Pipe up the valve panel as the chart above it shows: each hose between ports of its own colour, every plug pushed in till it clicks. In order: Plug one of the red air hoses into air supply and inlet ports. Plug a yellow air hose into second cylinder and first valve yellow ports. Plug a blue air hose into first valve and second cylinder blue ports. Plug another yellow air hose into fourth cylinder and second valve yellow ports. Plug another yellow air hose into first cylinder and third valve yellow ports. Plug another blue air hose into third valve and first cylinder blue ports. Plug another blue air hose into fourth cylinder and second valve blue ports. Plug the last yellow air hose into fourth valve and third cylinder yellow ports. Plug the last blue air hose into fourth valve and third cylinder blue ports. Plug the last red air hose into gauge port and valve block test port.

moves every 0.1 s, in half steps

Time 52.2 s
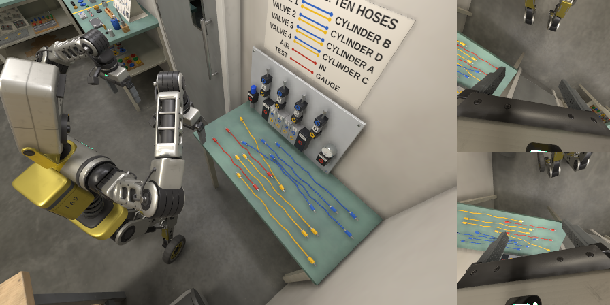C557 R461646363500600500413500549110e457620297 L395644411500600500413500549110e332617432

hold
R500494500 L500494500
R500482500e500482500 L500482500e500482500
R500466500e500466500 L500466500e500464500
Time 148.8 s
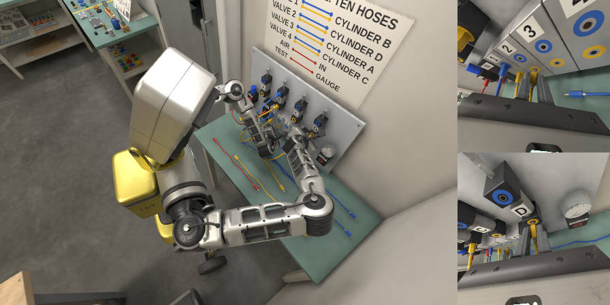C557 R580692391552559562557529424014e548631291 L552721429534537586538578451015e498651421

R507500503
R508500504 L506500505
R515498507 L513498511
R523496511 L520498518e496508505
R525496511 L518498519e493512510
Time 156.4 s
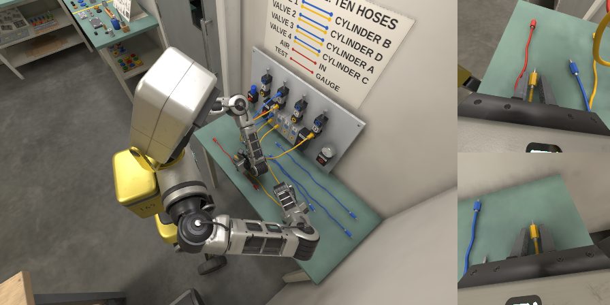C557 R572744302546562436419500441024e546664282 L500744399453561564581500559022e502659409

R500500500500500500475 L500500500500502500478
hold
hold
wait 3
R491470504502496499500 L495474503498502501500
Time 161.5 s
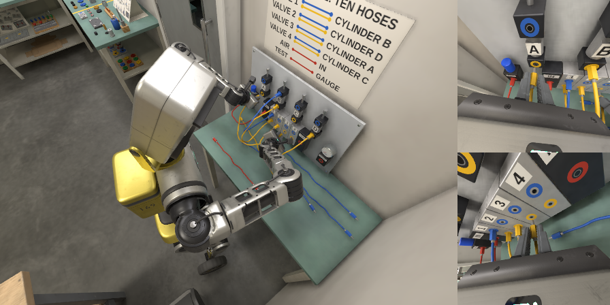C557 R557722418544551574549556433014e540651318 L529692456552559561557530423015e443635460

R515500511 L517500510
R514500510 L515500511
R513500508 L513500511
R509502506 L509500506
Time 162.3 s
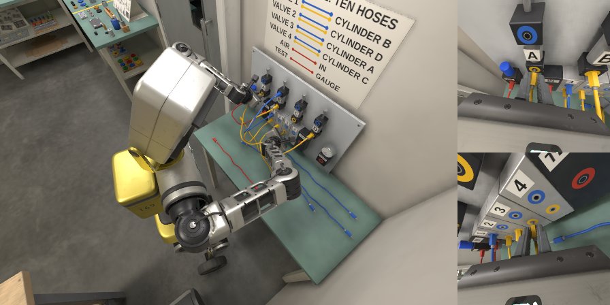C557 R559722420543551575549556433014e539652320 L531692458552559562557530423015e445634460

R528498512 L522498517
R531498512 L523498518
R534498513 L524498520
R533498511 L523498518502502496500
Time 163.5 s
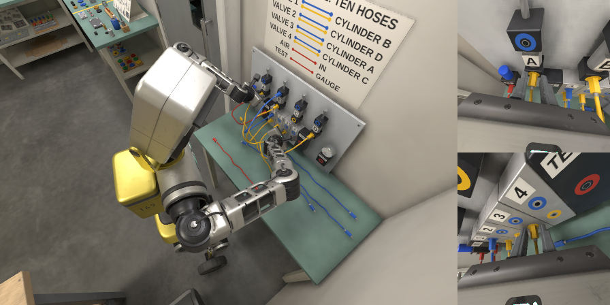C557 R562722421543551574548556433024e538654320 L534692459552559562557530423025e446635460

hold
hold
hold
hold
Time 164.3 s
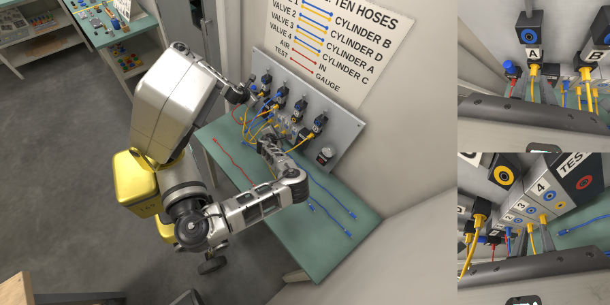C557 R552709416543551574548557433024e542645315 L527687454552559562557530424025e443634460

R452418498 L463474480496490501500
R447418498 L463470482497486500500
R439434490e490442507 L461470483498480501500e504482499
R432454477499504498500 L462470485496478501500e509480496
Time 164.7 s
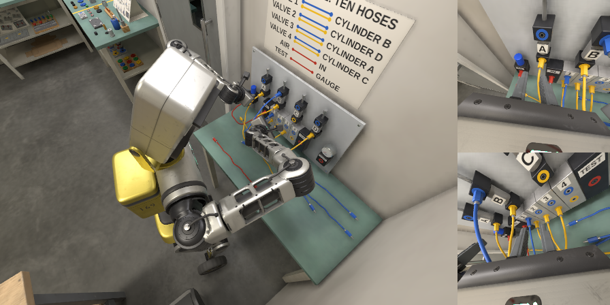C557 R539694414544551574548556433024e541631315 L519681450544561566566528430025e442632460

R424474463496512498500 L463472482496476501500
R417488453493518497500 L463476480498474501506
R420498447492522496500 L464480474498474501500
R428504441492528496506 L466482470497476500500
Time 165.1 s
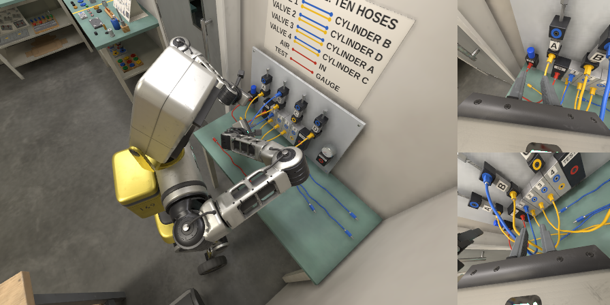C557 R522691403555553564539552424025e537627321 L511676445531562572578527443031e446628459

R440510437490532497500 L467486464497474500500e544474483
R454512432488534497500e468512548 L468492459498474501500e554462476
R477518426488536497500e476514535 L470498455498474501500e559464473
R493522424489536498500 L471506452498474501500e563468467
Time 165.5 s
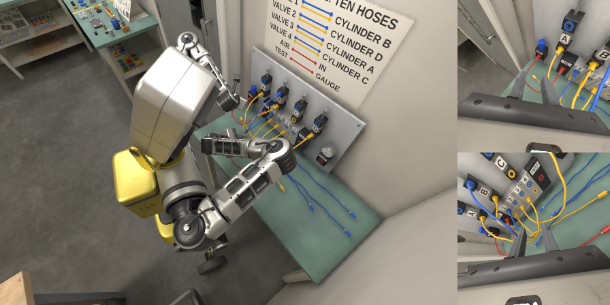C557 R514694387570556544519544412030e531630330 L504674435516563576588526459031e457622454

R510528421487536499500 L472512451499476498500e562470463
R525530421487536499500 L475516451499478498500e560470460
R539534420487536499500 L476520453498480497500e557466452
R548536419487536499500e516510481 L477526455499480496500e557468449
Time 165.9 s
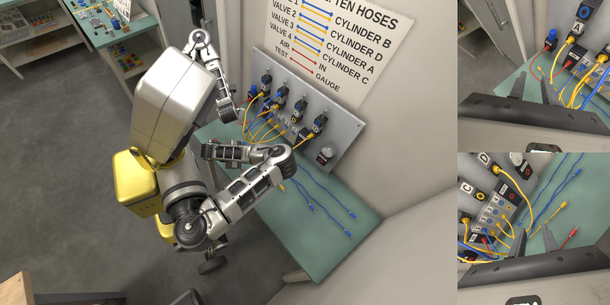C557 R520701370579559518495536407030e533636329 L498678425506563577594523474031e470615445

R555536419488536501500e517496476 L479532456499482496500e556480450
R560536418488534501500e523498467 L481534460498486494500e550488452
R564538417487532502500e522490465 L482538464498488494500e545494453
R565538419488532504500e522492462 L484542467500490493500e546496450
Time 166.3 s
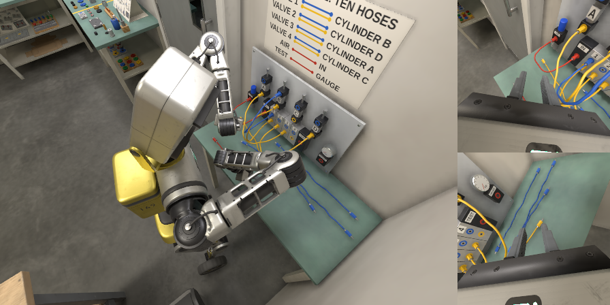C557 R534709352580560492471527408030e537634323 L494686416500563577597519484031e482611434

R565536419491534504500e528504453 L488544469500490493500e546504450
R563536420489534505500 L490548473500492493500e544520461
R563536426489534505500 L494552475499492491500e541538468
R560534430489534505500e524526444 L497554475499492491500e538546470
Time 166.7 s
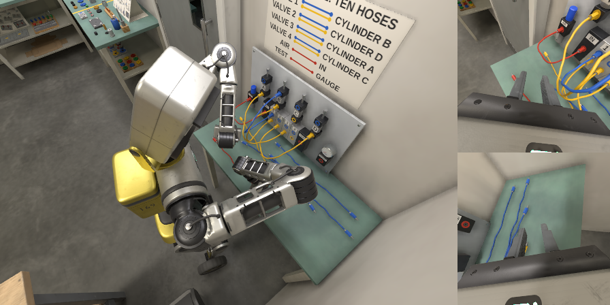C557 R548717335572561467447518417030e543636312 L492697410500563577599512490031e492616424

R561534437490534507500e520530446 L501558477500492493500
R562534446490534507500 L505560477501492492500
R563532457490534507500 L509562479501490492500
R564534469491534509500 L512564479500490493500
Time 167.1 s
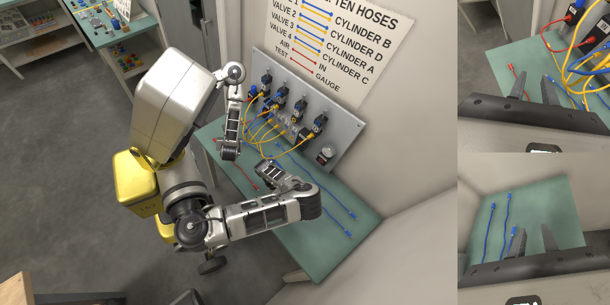C557 R562725323557561445426509433030e547642303 L493711405498562578600507498031e500628417

R566532482493534510500 L517566478500490493500
R567532494494530509500 L520566476500488493500
R567530508495524506500 L521562478501488494500
R567528521496518505500 L520556480501490494500
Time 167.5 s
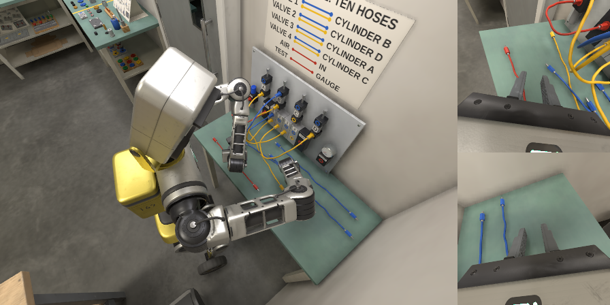C557 R577732323539561431413501451030e545651305 L498725400494562578600502507031e504641411

R559524527500510503500e478552535 L516544484501494494500
R547518525500504500500 L510530490500496497500e500534493
R532510521 L505516494
R517506517 L502506499499498498500
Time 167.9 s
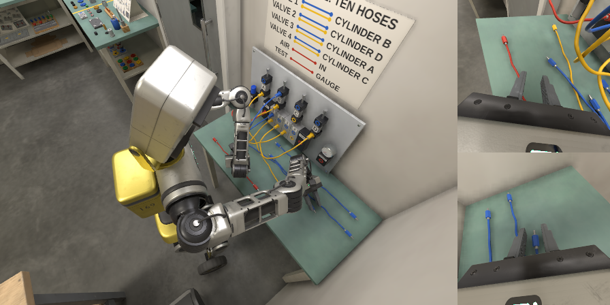C557 R586735328536561430411499455030e540660313 L500731398492562578600500510031e504648408

R507504510
L500500500500500500500
R501498502
hold
hold
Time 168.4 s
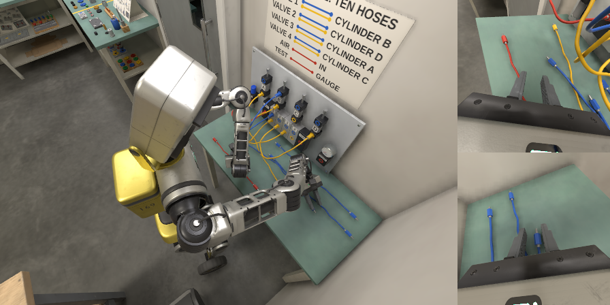C557 R587736328536561430411500454030e539661314 L500731398492562578599499510031e504648408

hold
R498516504500504500494
R494532509500508500500
R493534507500506500500e475542520
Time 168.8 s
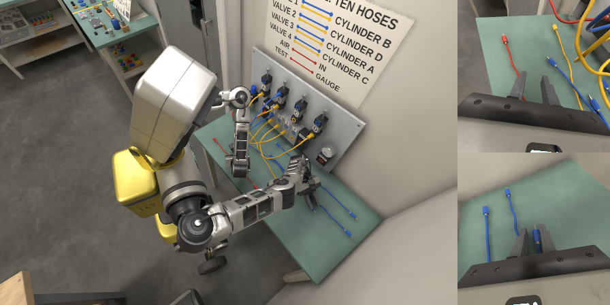C557 R586740329534561429410500457024e536665317 L500731398492562578600499510031e504648408

R498526504e481534511
R500520500
R500512500500500500500
L500500500
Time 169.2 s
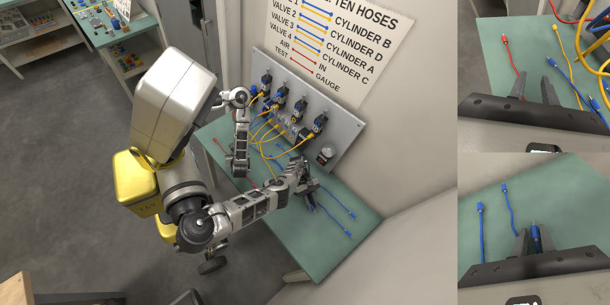C557 R586744330533561428409500458024e533671319 L500731398492562578599499510031e504648408

hold
hold
hold
R500500500500500500475
hold
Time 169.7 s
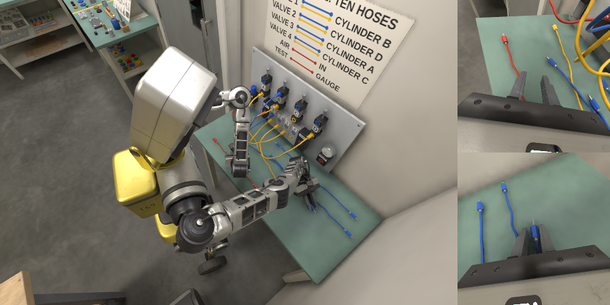C557 R586744330533561428409500458015e533671319 L500731398492562578599499510031e504648408

hold
hold
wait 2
R499478496
R499456491 L499502498500502500500
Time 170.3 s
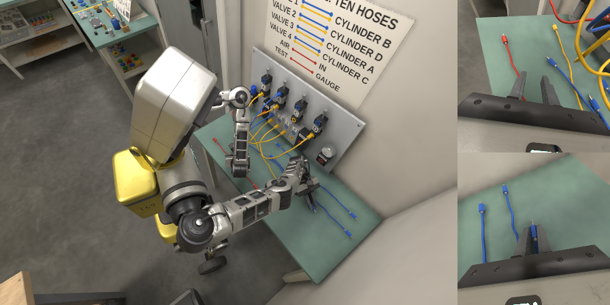C557 R586740329534561429410500457014e535669318 L500731398493562578600499510031e504648408

R490450480500498500500 L495502496499504498500
R476460470500496500500 L491504494498506497500
R463470458500494500500 L491504494498508497500
R450478447500492500500 L490504493497510495526
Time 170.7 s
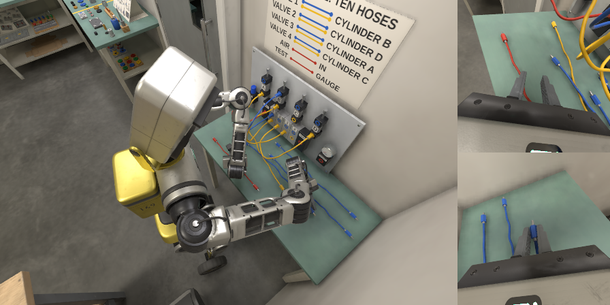C557 R579732322537562431412501453014e544658305 L498732397498563578600497505031e504649408

R441484439500490500500e524462431 L493506493495512493500
R439488435498490501500 L500506493495514493500
R441492439498490501500 L515506497497510495500
R445494444498490501500 L533506498
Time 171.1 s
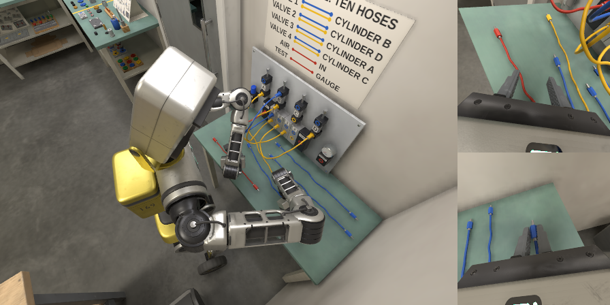C557 R566730308543562434416500446014e548651290 L500733396507565576600493497057e505649407

R452494450498492501500 L554504500502496503500
R457494457500494500500 L570504502505490507500
R457494457500494500500 L571504503505486507500
R457494457500492500500 L563504506503484508500
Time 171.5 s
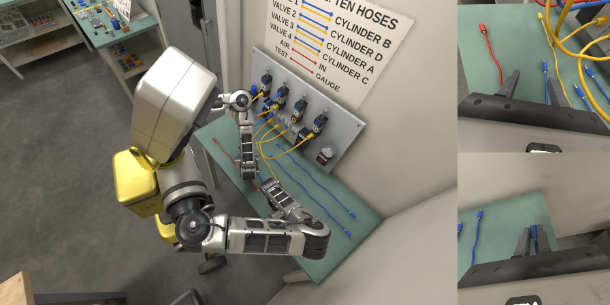C557 R557728299547562437419501441014e549650281 L514734396498563578600498505057e505649405

R457492457500492500500 L553506512502488506500
R460494457498492501500 L539506514502494503500e501504492
R464496464498494501500e499494481 L527506513e501500494
R473496473500496500500 L517506510e500500497
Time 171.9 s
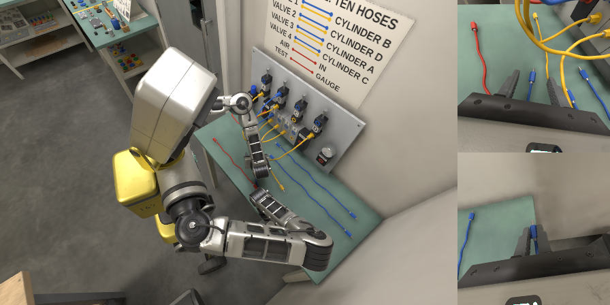C557 R548727290550562440423500436014e548649274 L522735399492562578600500510056e505651403

R482496481500498500500 L510504507
R489498488 L506502505
hold
hold
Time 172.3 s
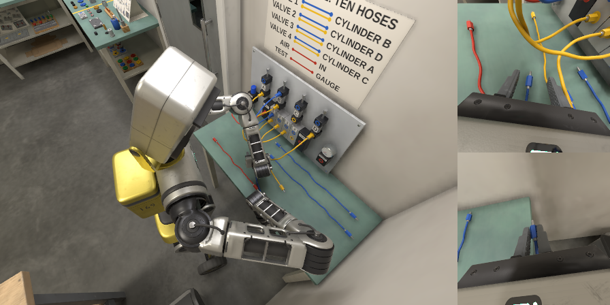C557 R546727288551562440423500436014e548648272 L523736400493562578600500509056e505651403

L500500500
hold
hold
R498500501500498500500 L495516503500498500468
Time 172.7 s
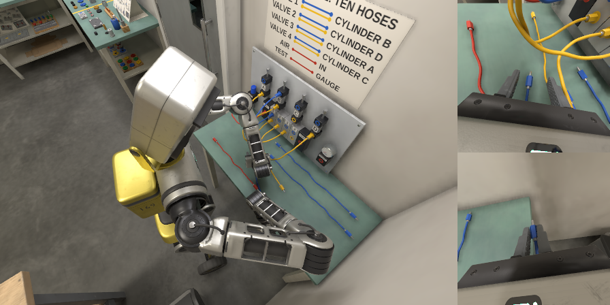C557 R546727288551562440423500436014e548648272 L523736400493562578600500509056e505651403

L491532509500496500500e493532507
R500500500 L491534509500496500500e491538509
L495526503e491530509
L497518500
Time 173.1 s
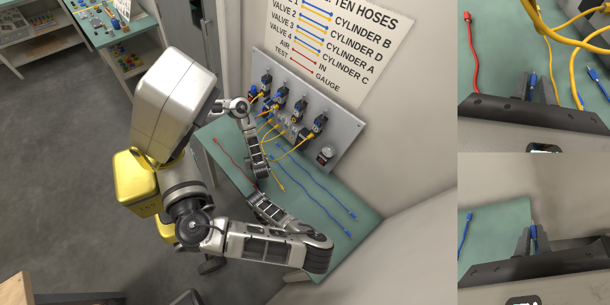C557 R546727288551562440424500435014e548648272 L522743401491561578599500512024e504658404

L500512500
hold
hold
hold
L500500500500500500476
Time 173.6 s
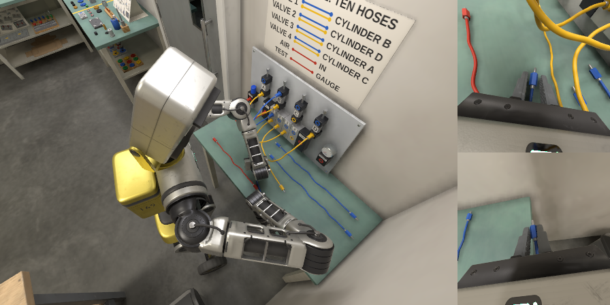C557 R546727288551562440424500435014e548648272 L522744401491562578599500512024e503659404

hold
hold
hold
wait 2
R501488502500496500500 L493474493
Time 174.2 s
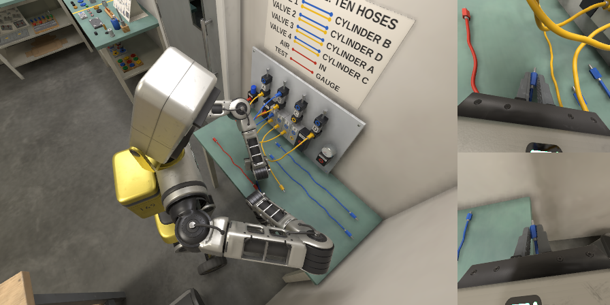C557 R546726288551562440424500435014e548648272 L521743401491561578599500512015e503659404

R505472504500492497500 L481450487
R509458509501486494500 L467444484500504503500
R511450519501478494500 L456446487499508506500
R510446537503472493500 L450444496499510508500
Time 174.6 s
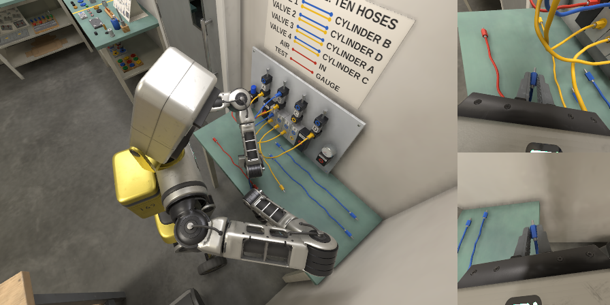C557 R548717291561560449434503425014e548642271 L514731398493562578600502507015e504651408

R505448555506468491500 L447442506498512511500e495450531
R495458575509466491500 L452440515498514514500e494446529
R486468591509468491500 L458440520498516514500
R478476600508470494500e502494582 L466440524499516513500
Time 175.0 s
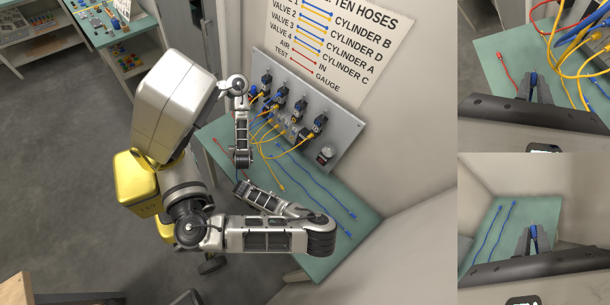C557 R546708309575559469454512412014e549638281 L503717402497563577599512495015e502640415

R468480604509472496500e492474609 L474442529498514511500
R461480604512474496500e478454624 L479444530500512510500
R456478603512474496500e467446619 L483446532500512510500
R452476598512472499500e460452600 L490446534500514510500
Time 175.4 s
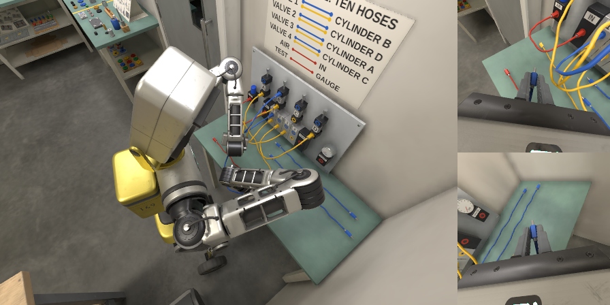C557 R537703332581558491474521406014e545630306 L499705408500564577597519484015e497628423

R450472595512472499500e463470576 L494444536500514507500
R449468593512472499500e469482556 L497444537500514507500
R449464593513472501500 L501444539501516509500
R450460592514470500500 L507442541503516510500
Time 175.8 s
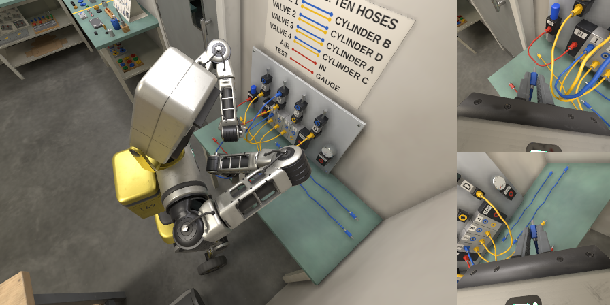C557 R526696353581558513495530405014e537624320 L499692417505564577593526473015e487617432

R452458591514468500500 L511442543503518510500
R459460591514466502500 L516446543503520508500
R469464591514466502500 L519450543504520509500
R483470590515466504500 L525454541505520511500
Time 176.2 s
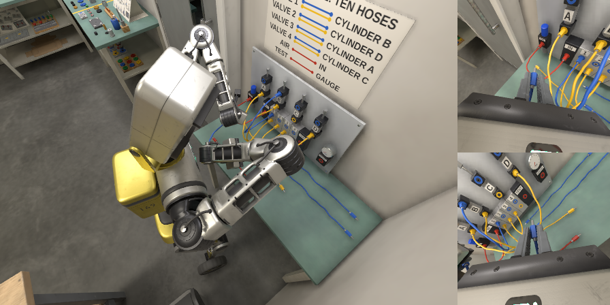C557 R517688373573556539518539410014e532619325 L503680427512563577586533460015e473608439

R497476588515464504500 L529458541507522510500
R518486583513464505500 L532466538507524507500
R539498578512466506500 L533472536507524507500
R558510571513468508500e532506448 L533478536509524509500
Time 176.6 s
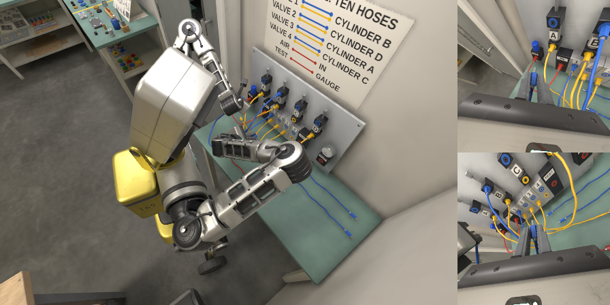C557 R522685391558553562538549422014e535617319 L510673435522560577575541448015e463605444

R571520565513470508500 L534484534509526509500
R575534557509476506500 L534488534510526507500
R575548550506482505500 L534490534512524506500
R571560548505490504500 L533492536512524506500e475522523
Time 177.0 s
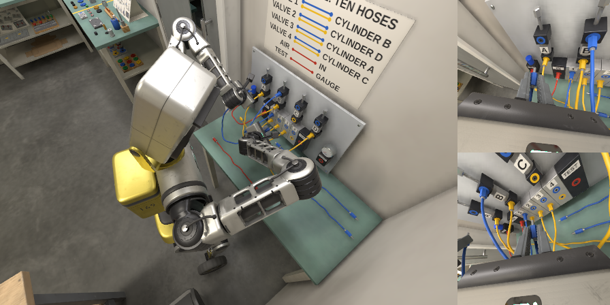C557 R538693404545551574548556432014e542624311 L517671443533555577561550438015e457605447

R567568543501496502500 L533494536512524506500e470536531
R561568540 L530500538510520503500e474538529
R554562535 L528502536507516503500e477536523
R543552526 L527504530504510502500e484534519
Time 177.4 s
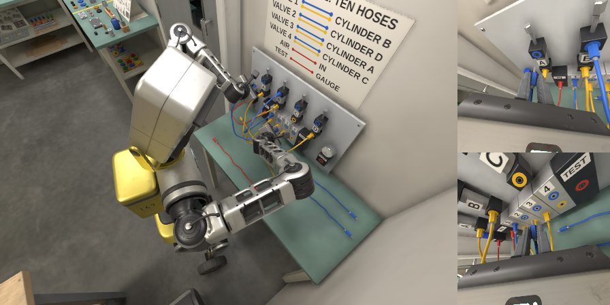C557 R550706413544551574549556433014e542636315 L524671451541551575550556434015e452612453

R533538518 L523506525503506500500e490532514
R524524513 L516506518e495526511
R515514507 L508504511e497518507
R507506503
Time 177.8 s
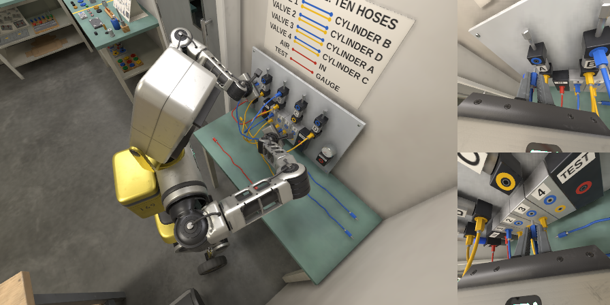C557 R555711416544551574549556433014e541641317 L527672455543551575549556434015e450618455

hold
hold
hold
R508502504 L509500506
R515502511 L517502510e505512504
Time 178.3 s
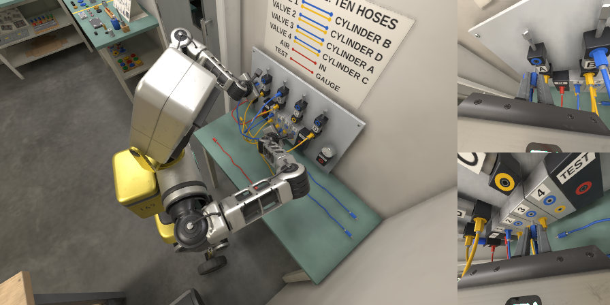C557 R556711416544551574549556433014e541641317 L527672455543551575549556434015e450618455

R519502513 L518502512e505516504
R517500513 L515500514e502514503
R514500510 L515498511e502512503
R511500509 L513500508e502512503
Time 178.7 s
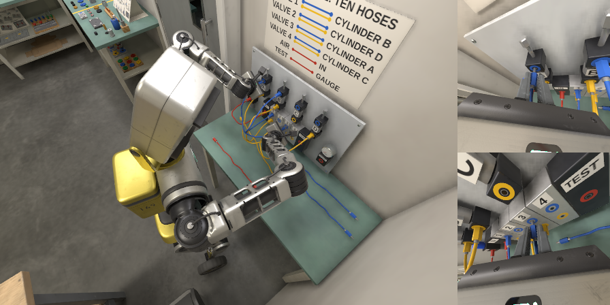C557 R559711419544551574549556433014e540642319 L531672457543551575549556433015e451621456

R511500505 L509500506
hold
hold
R517500507 L514500510
